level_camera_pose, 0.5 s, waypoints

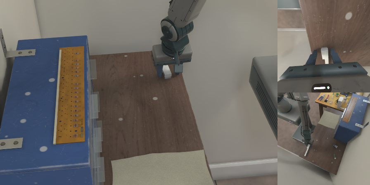R 75 830 1119, -7 94 34, -98 0 -19, 46. Camera 850, -1 63 78, 100 2 0
R519708530493594534402500481046

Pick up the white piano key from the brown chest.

R518705530493594533402500479000
